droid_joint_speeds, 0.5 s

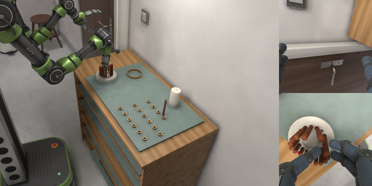R joints -24 20 91 21 -80 148, 567 36 997, -4 -3 -100, -53 -85 5, 13, tips 0 -16 145, 12 14 146, -12 15 146. L joints 12 2 132 0 -106 0, 576 327 1161, 91 19 -38, -37 -8 -93, 126, tips 0 75 145, 12 -74 147, -12 -74 147. Torso joints 731. Base. Camera 229 -1209 1825, 33 70 -63, 92 -37 6

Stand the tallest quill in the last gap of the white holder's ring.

[0.02, 0.04, 0.03, 0.06, -0.09, -0.09, 0.89, 0.000, 0.000, 0.000, 0.000, 0.000, 0.000, 0.000, 0.000, 0.000, 0.00, 0.00, 0.00, 0.00, 0.00, 0.00, 0.00, 0.000, 0.000, 0.000, 0.000, 0.000, 0.000, 0.000, 0.000, 0.000, 0.000, 0.000, 0.000, 0.000]
